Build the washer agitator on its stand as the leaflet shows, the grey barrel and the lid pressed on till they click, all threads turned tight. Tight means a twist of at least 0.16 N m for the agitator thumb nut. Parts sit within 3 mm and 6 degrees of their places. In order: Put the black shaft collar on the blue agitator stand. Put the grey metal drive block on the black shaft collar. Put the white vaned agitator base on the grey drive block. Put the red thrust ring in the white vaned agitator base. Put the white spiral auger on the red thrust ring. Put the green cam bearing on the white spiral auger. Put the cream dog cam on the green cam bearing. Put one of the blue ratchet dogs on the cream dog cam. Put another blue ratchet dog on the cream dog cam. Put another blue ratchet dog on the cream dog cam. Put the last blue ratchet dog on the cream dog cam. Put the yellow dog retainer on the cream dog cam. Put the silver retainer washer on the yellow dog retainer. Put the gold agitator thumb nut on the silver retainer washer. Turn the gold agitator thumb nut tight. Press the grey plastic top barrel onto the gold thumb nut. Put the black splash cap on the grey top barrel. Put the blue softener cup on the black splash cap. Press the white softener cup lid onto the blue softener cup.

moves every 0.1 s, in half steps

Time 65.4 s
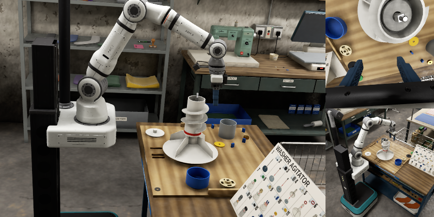C522 R574657656510600499510500599068e482567672

R603568430497512477500
R603572430496514476500
R603574430496514476500
R601576432496514476500
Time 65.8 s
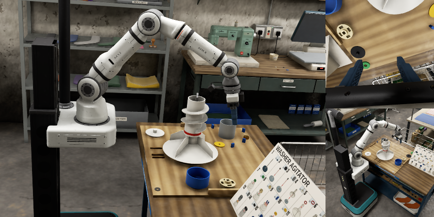C522 R595672641524597495520500598068e498578665

R599576432493514476500
R597578433493514476500
R597580433493514476500
R596582434493514476500
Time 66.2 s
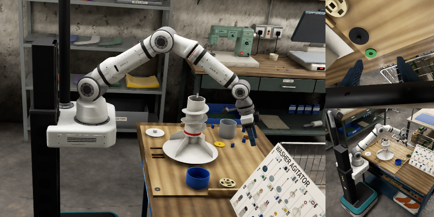C522 R616688627538592488529500596068e512594658

R594584436493514479500
R590586437491512480500
R586592439493510482500
R578594444493510484500
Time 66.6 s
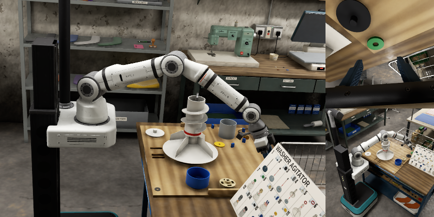C522 R634706614549585481537500593068e525618652

R558580459496508487500
R537562477497504492500
R516534490497502494500
R506520497
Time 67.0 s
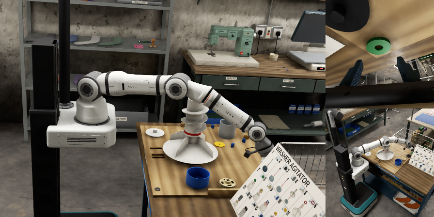C522 R643719608553582477541500591068e530638650

hold
hold
hold
R500506500
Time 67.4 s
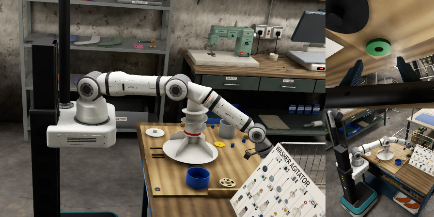C522 R643720608553581476541500591068e530639650

R500512500
R500522500
R500524500
R500524500
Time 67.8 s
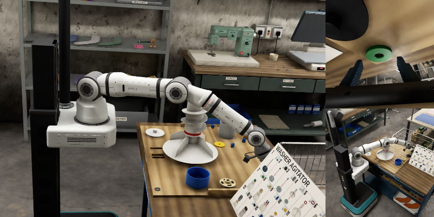C522 R643725608553581476541500591068e530642650

R500518500
R500510500
R500504500500500500477
hold
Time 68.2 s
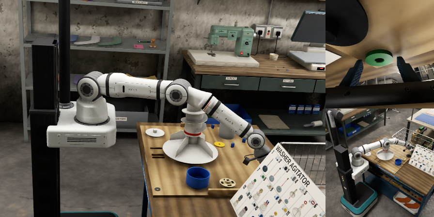C522 R644727608553581476541500591068e531644650

hold
hold
hold
hold
hold
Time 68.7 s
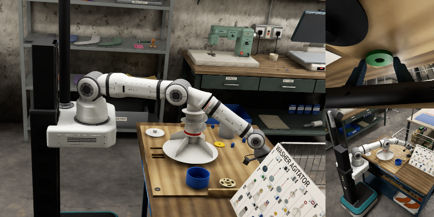C522 R644727608553581476541500591053e531644650

R500492500
R497476500
R484442504
R469410509
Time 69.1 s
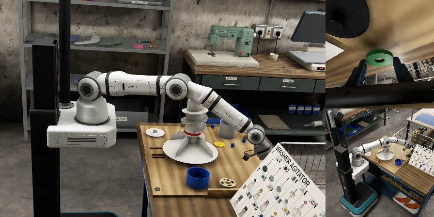C522 R642719609553581476541500591053e530638650

R448394513
R429398520
R417404527
R410408534
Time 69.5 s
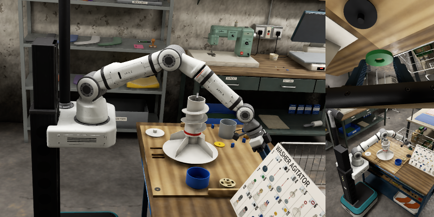C522 R627698613554581476541500591053e520609653

R407414540
R405416544
R405420547
R407420551
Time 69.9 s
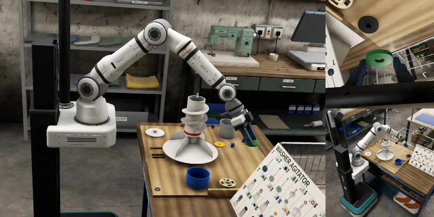C522 R607681623554581476541500591053e504585659

R407424554
R407424560
R408426564
R411426567
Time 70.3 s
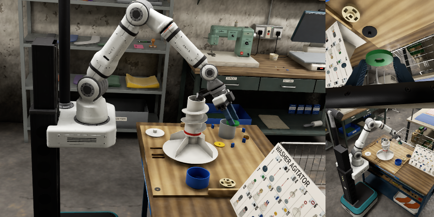C522 R588665635554581476541500591053e484568668

R411428570
R413430574
R414434578
R418438582
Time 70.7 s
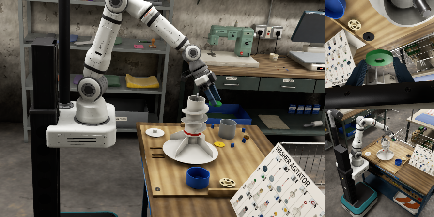C522 R569651651553581476541500591053e461558676

R421444588
R427454588
R444476571
R465498550
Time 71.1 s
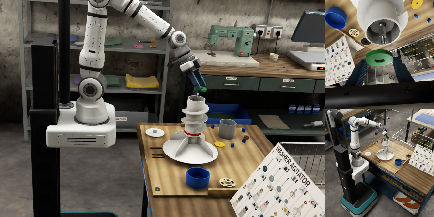C522 R555644666553581476541500591053e442555681

R485510527
R496510513
R500508503
R501508501
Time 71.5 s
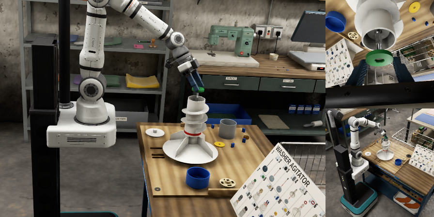C522 R554646669553581476541500591053e440555681

hold
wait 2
R500502500
R499506501
R499514501
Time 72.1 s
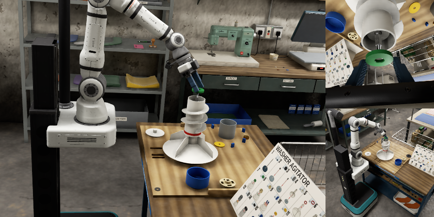C522 R554647669553581476541500591053e441555681

R500518500
R500520500
R500520500
R500522500
